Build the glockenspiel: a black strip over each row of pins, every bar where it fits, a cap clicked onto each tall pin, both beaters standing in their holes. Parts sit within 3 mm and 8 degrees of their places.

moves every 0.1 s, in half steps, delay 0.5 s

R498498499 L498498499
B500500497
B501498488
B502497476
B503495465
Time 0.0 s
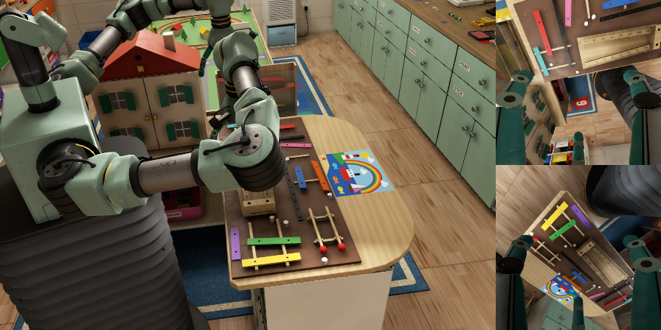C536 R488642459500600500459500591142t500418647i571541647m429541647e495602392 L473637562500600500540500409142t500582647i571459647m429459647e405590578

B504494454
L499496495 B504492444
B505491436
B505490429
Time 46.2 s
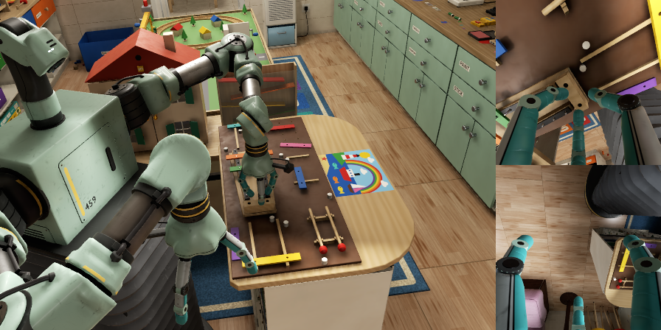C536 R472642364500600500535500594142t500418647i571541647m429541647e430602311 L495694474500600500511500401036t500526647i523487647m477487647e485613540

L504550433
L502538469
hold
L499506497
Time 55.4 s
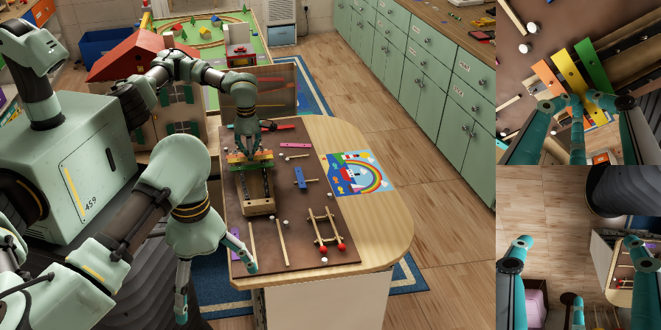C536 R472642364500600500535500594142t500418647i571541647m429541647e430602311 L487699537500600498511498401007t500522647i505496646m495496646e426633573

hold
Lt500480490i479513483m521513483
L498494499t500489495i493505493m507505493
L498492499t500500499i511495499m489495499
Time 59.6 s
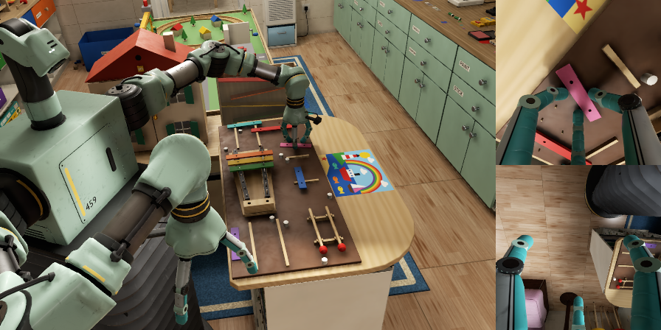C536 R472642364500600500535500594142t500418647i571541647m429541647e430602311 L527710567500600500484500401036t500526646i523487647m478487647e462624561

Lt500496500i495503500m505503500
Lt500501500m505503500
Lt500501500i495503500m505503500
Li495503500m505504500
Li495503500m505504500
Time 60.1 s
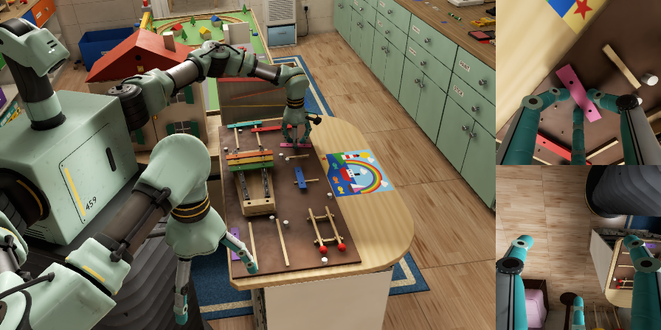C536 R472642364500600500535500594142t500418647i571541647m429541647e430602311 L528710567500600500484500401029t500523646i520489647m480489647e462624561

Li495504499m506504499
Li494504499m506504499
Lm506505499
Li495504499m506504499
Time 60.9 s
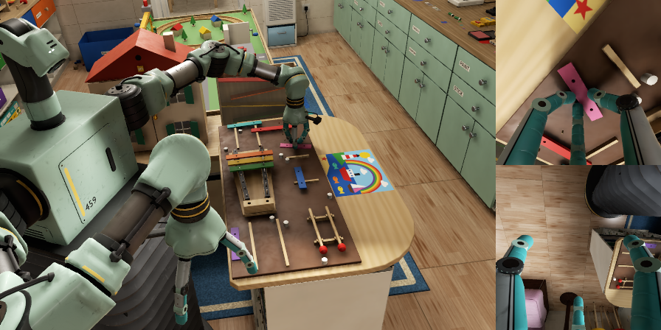C536 R472642364500600500535500594142t500418647i571541647m429541647e430602311 L527710567500600500484500401017t500525647i510493647m490493648e462624561

Lt500491496m510507493
Lt500492497i490506494m510507493
Lt500491496i489507492m511508492
Lt500490496i488508492m512509491
Lt500489496i487508491m513509491
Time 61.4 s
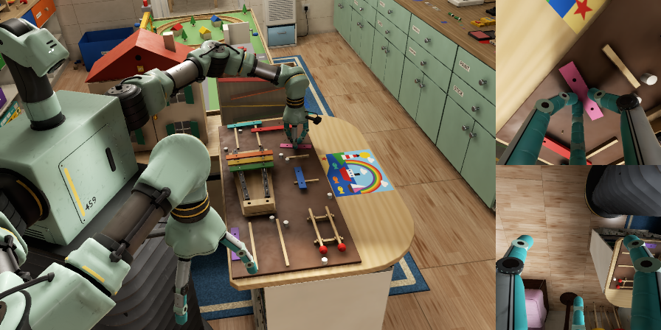C536 R472642364500600500535500594142t500418647i571541647m429541647e430602311 L527710567500600500484500401011t500524647i507495647m494495647e462624561

Lt500488495i486509490m514510490
Li485509490m515510489
L497488498t500487494i484510489m516511488
L497466498t500486494i483510488m517511487
L490436485t500485493i483511487m518512486
L481406466t500484493i482511487m519512486
L465396436500496500500t500483492i481512486m520512485
L451404405500492500500t500482492i480512485m521513484
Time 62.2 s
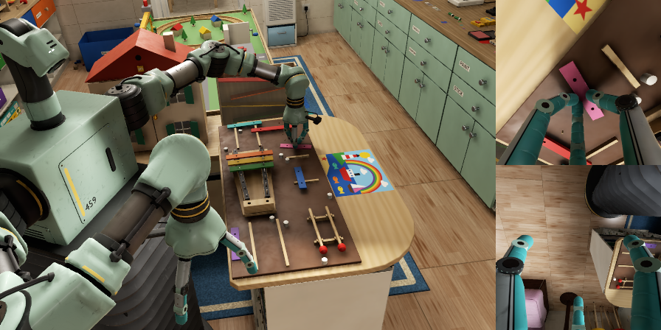C536 R472642364500600500535500594142t500418647i571541647m429541647e430602311 L528710567500600499484499401008t500522646i506495646m495496646e462624561

L439428382500488500500t500481491i479513484m521513483
L432452366499484502500i478513483m522514482
L428474357499482502500t500480490i478514482m523514481
L425486353497482501500t500479489i477514481m524515480
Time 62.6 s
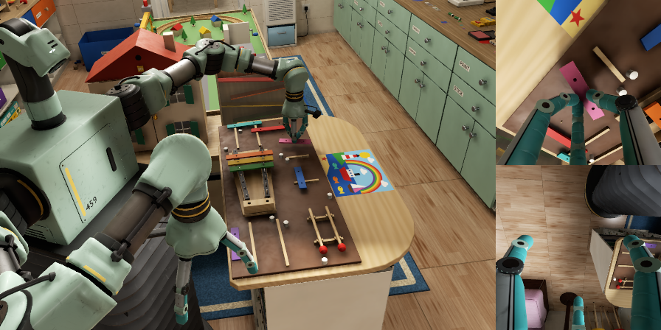C536 R472642364500600500535500594142t500418647i571541647m429541647e430602311 L526701565500600499483500401008t500522646i506496646m495496646e459623563

L424494352497482501500
L424496352497482501500
L424498352497482501500
L424500352495482501500
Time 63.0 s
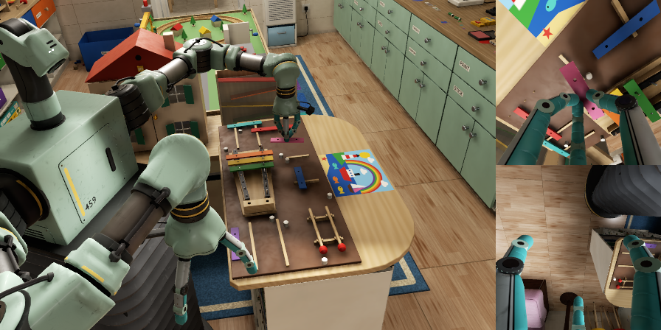C536 R472642364500600500535500594142t500418647i571541647m429541647e430602311 L518690547500600499490500401007t500522646i506496646m495496646e450623567

Re500500500 L424504355495482501500e560478468
L428510361496484500500
L438518383497488501500
L455528418
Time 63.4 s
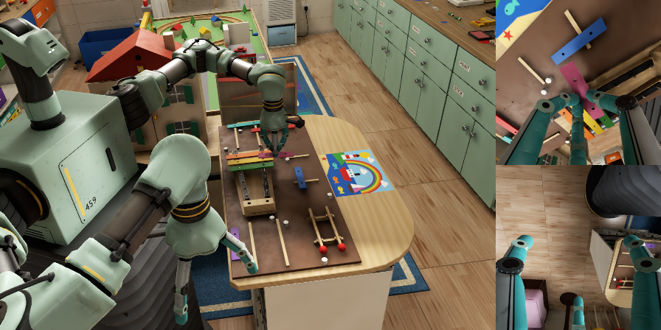C536 R472642364500600500535500594142t500418647i571541647m429541647e430602311 L507690524501600499500499400007t500522646i506496646m495496646e450623567

L471530451
hold
hold
hold
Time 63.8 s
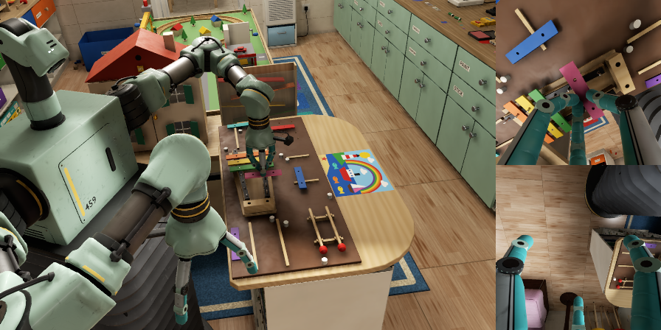C536 R472642364500600500535500594142t500418647i571541647m429541647e430602311 L496691501501600497508497400007t500522646i506496646m495496646e458621563

L497498498
hold
hold
L498498499
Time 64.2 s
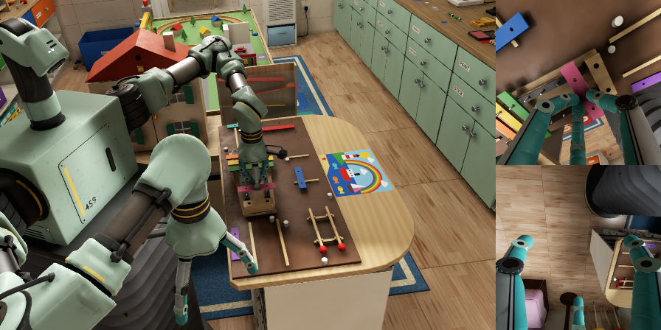C536 R472642364500600500535500594142t500418647i571541647m429541647e430602311 L492695493500600497511497401007t500522646i506496646m495496646e465620559

L498502499500498500500
L498506499
L498508499
L498508499
L498510499
L497510501
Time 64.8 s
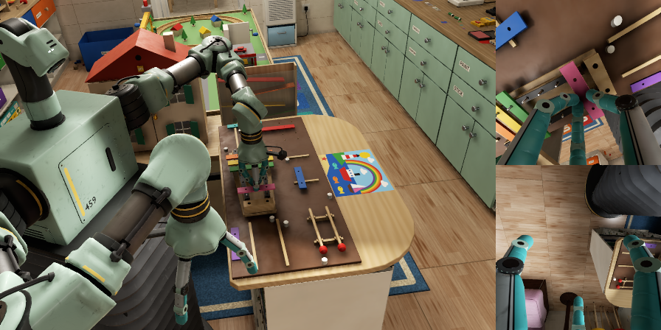C536 R472642364500600500535500594142t500418647i571541647m429541647e430602311 L491696493500600497511497401007t500522646i506496646m495496646e465620558

L497510501
L497510501
L498510499
L498510499
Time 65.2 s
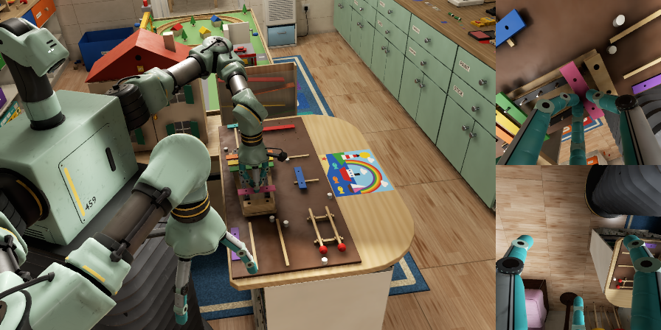C536 R472642364500600500535500594142t500418647i571541647m429541647e430602311 L491697493500600497512497401007t500522646i506496646m495496646e466620558

L498510499
L498510499
hold
hold
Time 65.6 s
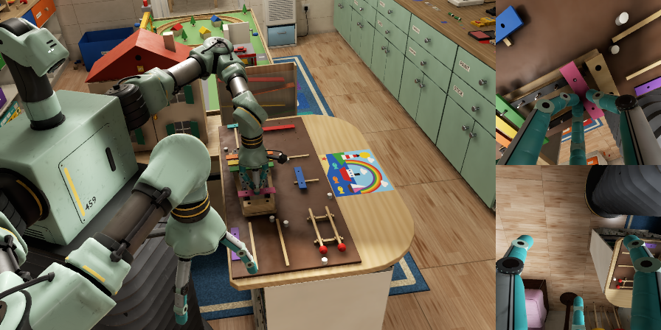C536 R472642364500600500535500594142t500418647i571541647m429541647e430602311 L491699493500600497512497401007t500522646i506496646m495496646e466621558

L498496499
hold
hold
hold
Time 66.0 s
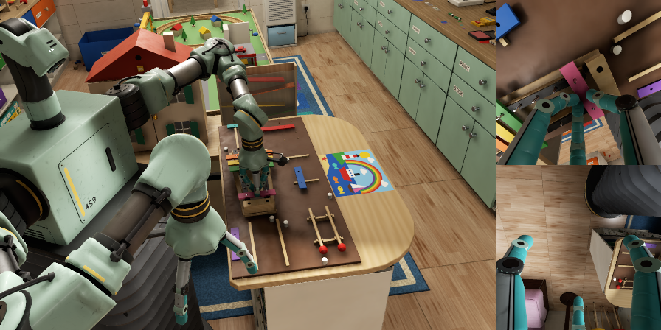C536 R472642364500600500535500594142t500418647i571541647m429541647e430602311 L492701493500600497511497401007t500522646i506496645m495496646e467621558

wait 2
Lt500480490i478513482m522514481
L496496500t500487494i489507490m511508490
L496492500t500497498i506497498m493497498
L496486502t500504500i516492501m483492501
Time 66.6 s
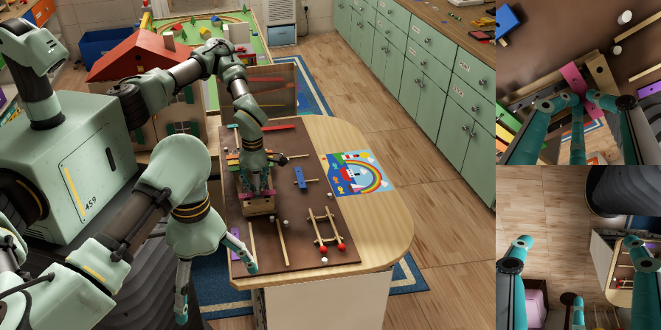C536 R472642364500600500535500594142t500418647i571541647m429541647e430602311 L492701493500600497511497401007t500522646i506496646m496496646e467621558

L496472519i516492502m483492502
L494462543t500505501
L489460584t500502501i505497501
L486466621
L480478650502498501500
L480488666
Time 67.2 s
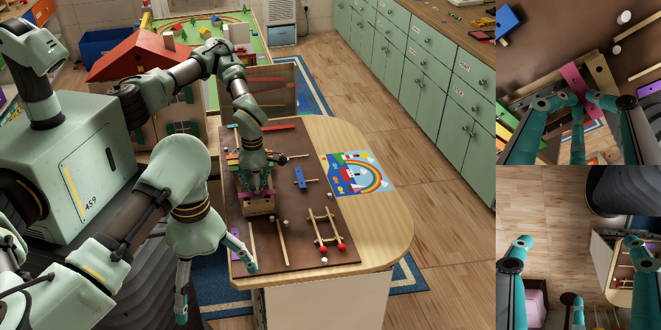C536 R472642364500600500535500594142t500418647i571541647m429541647e430602311 L491701493500600496512496401015t500522645i511493644m490493644e466621558

L480494671503498499500e359538541
L479496673e370528529
L479496673503498499500e385522519
L478496674e401512512
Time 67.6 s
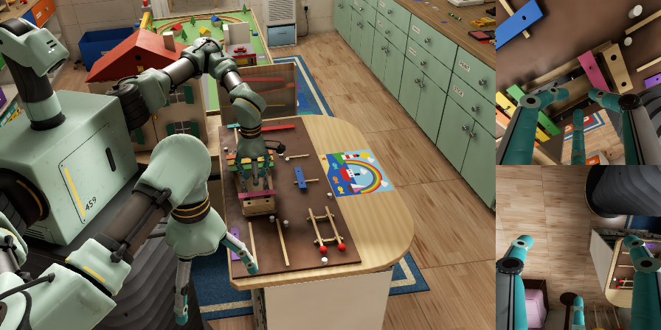C536 R472642364500600500535500594142t500418647i571541647m429541647e430602311 L491695504500600496512496401036t500526647i522487646m478487646e455623565

L480496675504498500500e422500508
L480498675e440494505
L480498675e457490503
L480496675e471488502
